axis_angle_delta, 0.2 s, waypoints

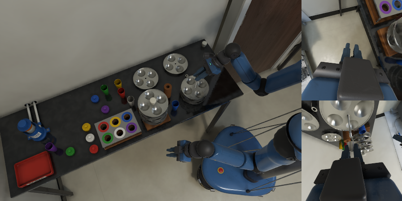R 525 5 202, 42 54 -73, -79 61 0, 16. L 425 404 99, 57 31 -76, 51 -86 4, 14. Base. Camera 333 639 1234, 27 -33 -90, -81 -59 -3

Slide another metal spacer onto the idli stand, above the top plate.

right position: -0.4 -0.1 -0.4; rotation: -0.72 0.34 -0.60 0.5; gripper: 0.0
left position: 0.0 0.0 0.0
base: 0.0 0.0 0.0
